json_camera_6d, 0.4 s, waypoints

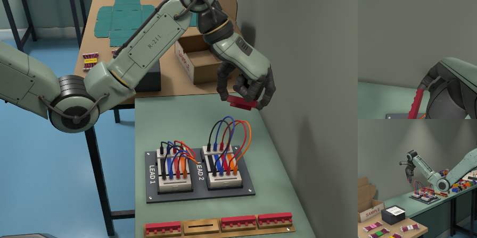R 147 -45 797, -4 78 63, 91 29 -30, 41, tips 19 16 146, 20 98 146, 8 55 76, -14 52 68. Base. Camera 633, 1 -77 -64
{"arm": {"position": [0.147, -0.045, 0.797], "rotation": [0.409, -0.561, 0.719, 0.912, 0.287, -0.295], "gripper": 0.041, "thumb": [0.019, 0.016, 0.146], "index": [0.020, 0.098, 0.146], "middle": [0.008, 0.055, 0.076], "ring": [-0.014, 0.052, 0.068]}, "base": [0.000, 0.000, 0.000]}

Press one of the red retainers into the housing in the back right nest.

{"arm": {"position": [0.158, -0.004, 0.710], "rotation": [0.244, -0.592, 0.768, 0.969, 0.186, -0.165], "gripper": 0.027, "thumb": [0.023, 0.045, 0.139], "index": [0.023, 0.069, 0.140], "middle": [0.008, 0.054, 0.076], "ring": [-0.014, 0.052, 0.068]}, "base": [0.000, 0.000, 0.000]}
